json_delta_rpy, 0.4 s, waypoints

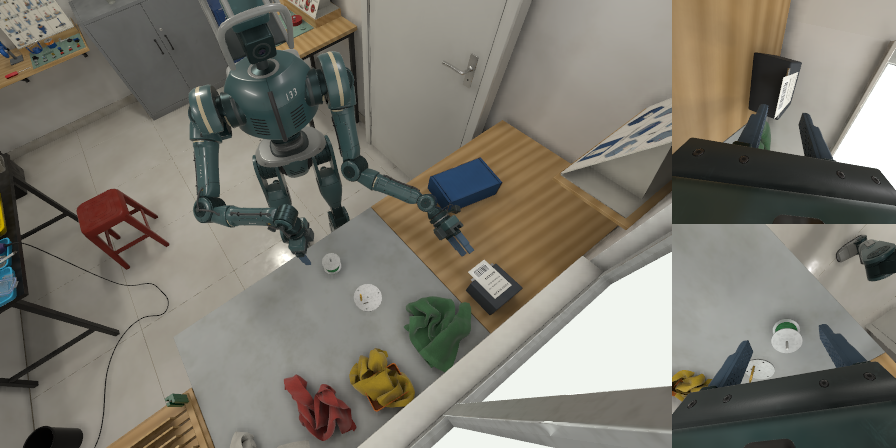R 473 -29 138, 7 13 -99, -95 30 -2, 90. L 630 482 102, 90 32 -31, 29 10 95, 43. Base. Camera 995 41 1116, -52 4 -86, 26 96 -11

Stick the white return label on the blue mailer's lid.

{"right": {"position": {"x": 0.2, "y": 0.3, "z": -0.1}}, "left": {"position": {"x": 40.1, "y": 15.3, "z": -18.7}, "rotation": {"roll": 0.0, "pitch": 0.1, "yaw": -0.5}, "grip": 0.35}}
